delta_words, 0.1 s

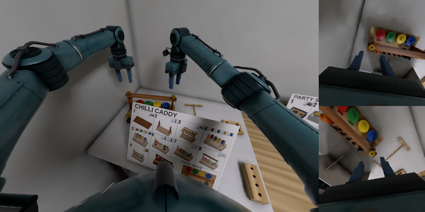R 79 289 487, 0 100 0, 66 0 75, 48. L -187 287 530, 0 100 0, 98 0 -18, 48. Base. Camera 566, 0 67 74, 100 0 0

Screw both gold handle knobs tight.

done
